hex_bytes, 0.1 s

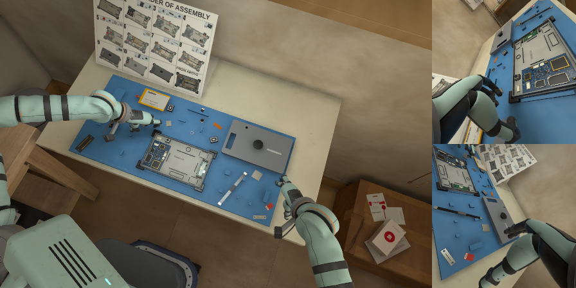R 218 872 177, 0 100 -1, -15 1 99, 81, tips 13 -10 103, 18 89 104, 3 90 105. L -197 955 424, 0 100 0, -97 0 -24, 29, tips 13 -11 91, 13 -68 92, 6 -37 62. Base. Camera 996, 3 93 36, 100 -3 0

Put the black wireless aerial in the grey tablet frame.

8008008008008008000008008008008008008008008008007478BE7FE7F08065DBA2E800800800800800800800800800800800800
